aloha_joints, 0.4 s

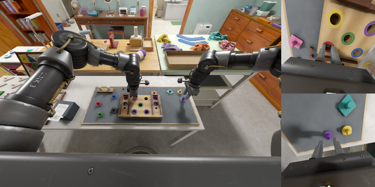R joints 101 38 -122 100 -64 4 60, 522 -317 78, 0 0 -100, 100 1 0, 32. L joints 96 3 -117 89 -64 6 86, 513 49 62, 0 0 -100, -100 -1 0, 18. Torso joints 698. Base. Head 1 53. Camera 125 1 625, 60 1 -80, 2 -100 0
[1.669, 0.057, -2.036, 1.557, -1.109, 0.103, 1.508, 0.17, 1.758, 0.670, -2.135, 1.746, -1.109, 0.068, 1.042, 0.30, 0.698, 0.000, 0.000, 0.000, 0.015, 0.926]

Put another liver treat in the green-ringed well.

[1.718, 0.122, -2.053, 1.464, -1.120, 0.193, 1.367, 0.22, 1.759, 0.669, -2.135, 1.745, -1.110, 0.070, 1.041, 0.30, 0.697, 0.000, 0.000, 0.000, 0.015, 0.926]
